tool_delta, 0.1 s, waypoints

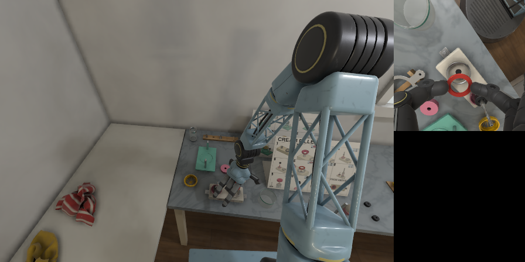R 198 823 473, -2 100 -4, -75 -5 -66, 37, tips 0 -31 158, 30 120 161, 0 30 161, -30 120 161. Base. Camera 1737, 0 68 73, 100 0 0

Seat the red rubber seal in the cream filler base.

R500501509500500500496t500502499i500500500m500497499r500500500 B500500500
